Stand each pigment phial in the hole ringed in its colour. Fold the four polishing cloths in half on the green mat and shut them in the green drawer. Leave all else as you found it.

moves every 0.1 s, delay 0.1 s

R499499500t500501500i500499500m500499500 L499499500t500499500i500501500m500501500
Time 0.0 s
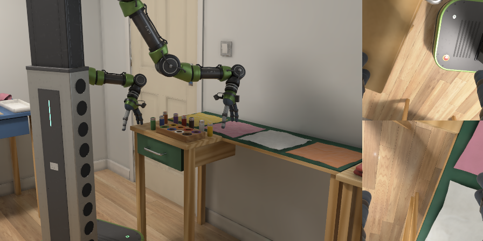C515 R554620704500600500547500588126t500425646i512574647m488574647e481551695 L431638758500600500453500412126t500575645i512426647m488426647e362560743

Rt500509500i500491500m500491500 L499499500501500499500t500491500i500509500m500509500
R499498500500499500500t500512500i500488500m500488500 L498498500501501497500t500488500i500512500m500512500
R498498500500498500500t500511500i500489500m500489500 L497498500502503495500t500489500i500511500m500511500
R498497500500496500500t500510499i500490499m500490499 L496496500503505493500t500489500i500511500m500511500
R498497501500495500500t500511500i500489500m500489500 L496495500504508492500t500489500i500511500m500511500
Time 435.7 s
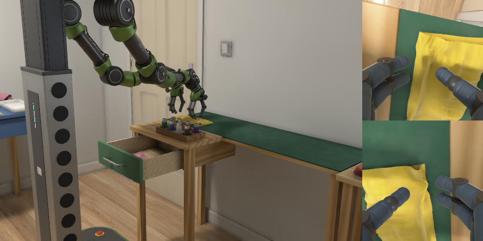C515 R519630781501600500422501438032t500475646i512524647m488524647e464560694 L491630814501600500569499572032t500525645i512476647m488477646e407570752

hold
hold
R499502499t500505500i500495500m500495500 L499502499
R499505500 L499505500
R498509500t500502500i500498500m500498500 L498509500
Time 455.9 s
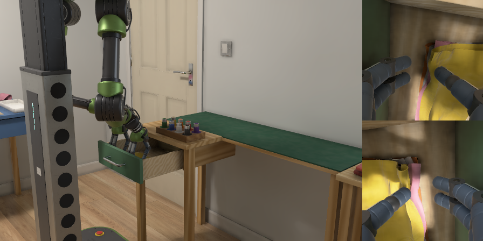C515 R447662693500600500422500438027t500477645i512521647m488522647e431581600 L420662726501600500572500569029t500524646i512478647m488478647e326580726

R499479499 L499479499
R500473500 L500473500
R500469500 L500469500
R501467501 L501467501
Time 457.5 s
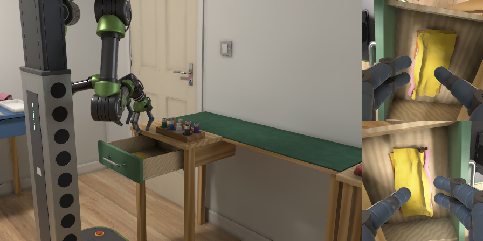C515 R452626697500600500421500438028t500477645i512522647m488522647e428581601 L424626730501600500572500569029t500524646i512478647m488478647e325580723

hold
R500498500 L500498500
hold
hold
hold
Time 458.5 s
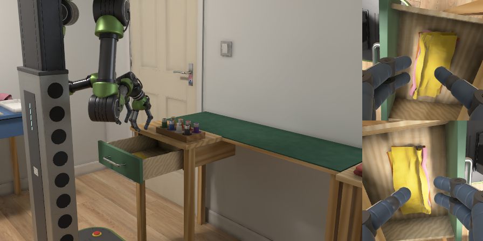C515 R448625697500600500421500438028t500477645i512522647m488522647e425581601 L421625730500600500572500569029t500524646i512478647m488478647e323581722

B449526500
B445528500
B446527500
B451524500
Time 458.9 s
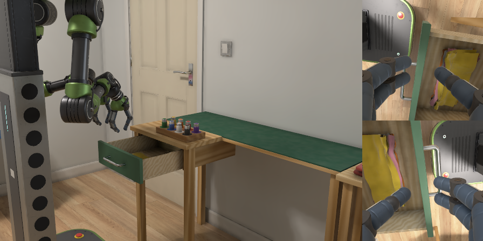C515 R423624691501600500421500438028t500477645i512522647m488522647e403581596 L395624724501600500573499569029t500524646i512478647m488478647e301581717

B460521500
B471515500
B484508500
hold
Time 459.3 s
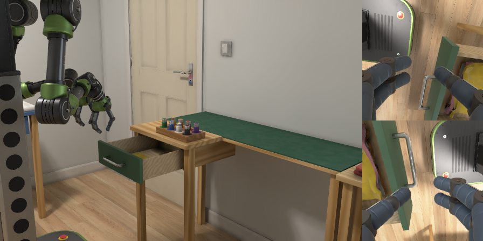C515 R406624687501600500421501438028t500477645i512522647m488522647e383581592 L378624720501600500572499569029t500524646i512478647m488478647e282581712

hold
hold
hold
hold
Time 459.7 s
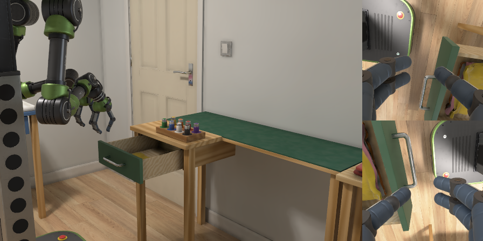C515 R407625687500600500421500438028t500477645i512522647m488522647e382581592 L379625720500600500572500569029t500524646i512478647m488478647e281581712

hold
R499501499501500499500t500504500i500495500m500495500
R500503499502500498500
R500507499503500496500t500504500i500495500m500495500
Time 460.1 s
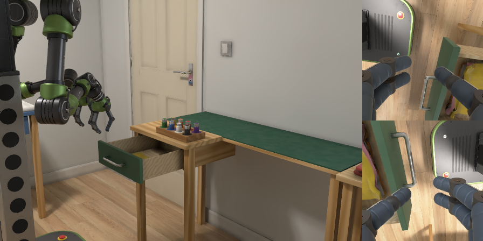C515 R406625687501600500421501438025t500478645i512520647m488520647e382581591 L378625720501600500572499569029t500524646i512478647m488478647e280581712

R499510498505500494500t500504500i500495500m500495500
R497513498507500492500t500504500i500495500m500495500
R496517497509500490500t500504500i500495500m500495500
R496520496510500488500t500504500i500495500m500495500
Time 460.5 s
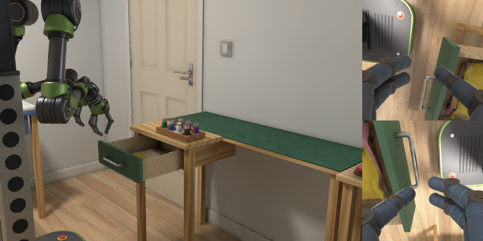C515 R406628686507600506422509439014t500483645i512515647m488514647e384580587 L379625720501600500572500569029t500524646i512478647m488478647e280581712

R497522496511500486500t500504500i500495500m500495500
R497523496512500486500t500504500i500495500m500495500
R497523496512500485500t500504500i500494500m500495500
R496523496512500486500t500504500i500494500m500495500
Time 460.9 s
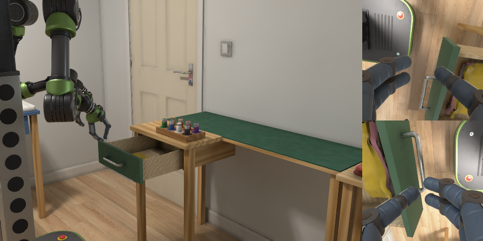C515 R405635686522596517424528441004t500487645i512509647m488509647e392577582 L379625720501600500572500569029t500524646i512478647m488478647e280581712

R496524496512500486500t500504500m500496500
R496524497512499486500t500505500
R497524497512499485500t500505500
R497524498512499485500t500506497i500494497m500494497
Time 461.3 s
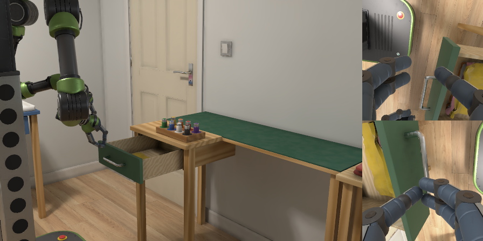C515 R405642685536589529430546445000t500492645i512504647m488505647e403576582 L379625720501600500572500569029t500524646i512478647m488478647e280581712

R497524498513500486500t500515491i500487493m500486493
R498524499513500486500t500521487i500482490m500482490
R498524499512500486500t500519489
R498524500512500486500t500512494i500490495m500490495
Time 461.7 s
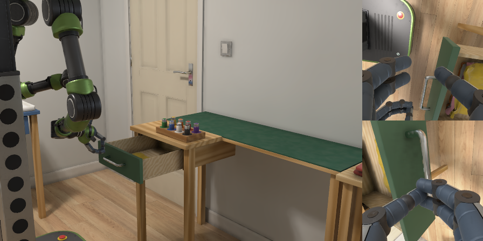C515 R404650684549577541439564453000t500497643i512501645m488501645e410578590 L379625720500600500572500569029t500524646i512478647m488478647e280581712

R498524500512500486500t500505498i500495498m500495498
R499524499512500486500t500498501i500501500m500501500
R500523500511500487500t500497501i500501501m500501501
R502521501507500490500i500501500m500501500
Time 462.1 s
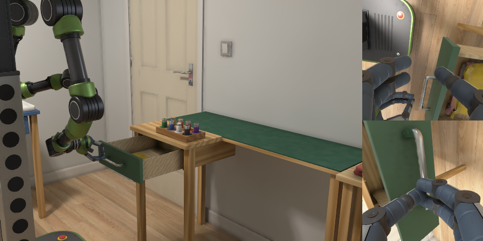C515 R404657684560562550450578463000t500495644i512502646m488502646e410581601 L379625720500600500572500569029t500524646i512478647m488478647e280581712

R504519503
R506514505501500498500
R507510506
R507505506
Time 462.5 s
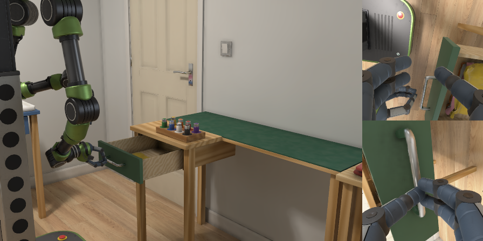C515 R406663686564556553456583466000t500494644i512503646m488503646e404584607 L379625720501600500572500569029t500524646i512478647m488478647e280581712

R505502504
R503500503
Ri500499500
Rm500499500
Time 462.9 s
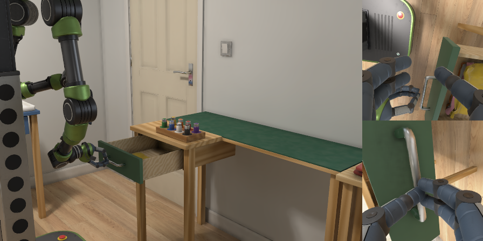C515 R408664687564556553455583466000t500494644i512503646m488503646e402584607 L379625720501600500572500569029t500524646i512478647m488478647e280581712

hold
hold
Rt500501500
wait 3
R501500500
R502500501
R504500503
R506500504
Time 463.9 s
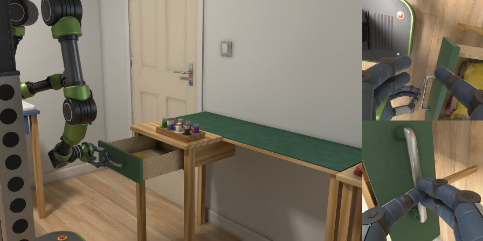C515 R408664687564556553455583466000t500495644i512503646m488503646e402584606 L379625720501600500572500569029t500524646i512478647m488478647e280581712

R508499507
R510499508
R513499510i500497500m500498500
R516500513
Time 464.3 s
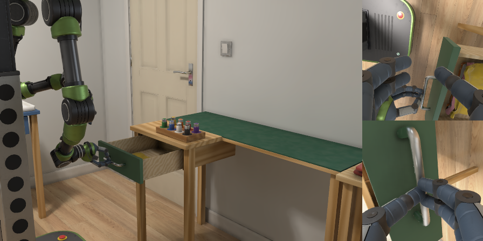C515 R410664689564556553455583466000t500495644i512503646m488504646e401584605 L379625720501600500572500569029t500524646i512478647m488478647e280581712

R519501515i500496499
R520501516m500496499
R521501517
R521501517
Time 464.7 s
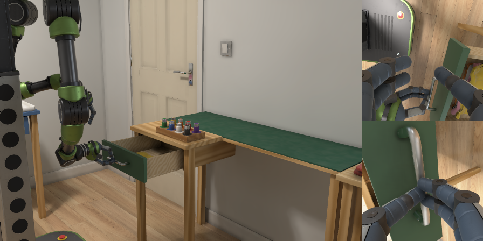C515 R414664692564556553455583466000t500495644i512503647m488503646e397584603 L378625720501600500572499569029t500524646i512478647m488478647e280581712

R521501517
R521500516
R521500516
R521500517
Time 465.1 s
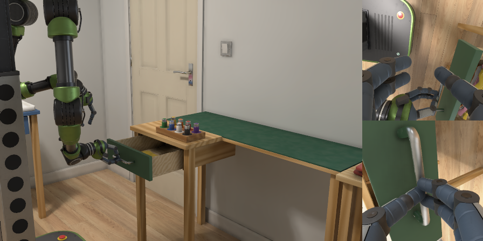C515 R420664697563556553455583466000t500494644i512502646m488503646e392585604 L378625720501600500572499569029t500524646i512478647m488478647e280581712

R522501517
R522501517
R522501517
R522501517
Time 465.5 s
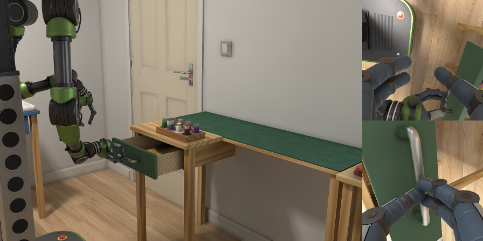C515 R426664702563556553455583466000t500494644i512502646m488503646e388586606 L378625720501600500572499569029t500524646i512478647m488478647e280581712

R522500517
R522500517
R522500516
R522500517
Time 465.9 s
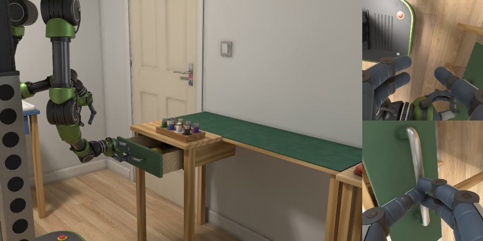C515 R432664707563556553455583466000t500494644i512502646m488503646e385586610 L378625720501600500572499569029t500524646i512478647m488478647e280581712

R522501517
R522500517
R522500517
R522500517
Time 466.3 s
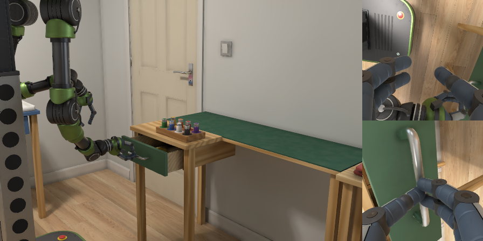C515 R438664711563556553455583466000t500494644i512502646m488503646e384587615 L378625720501600500572499569029t500524646i512478647m488478647e280581712

R522500517
R522500517
R521500517
R521500517
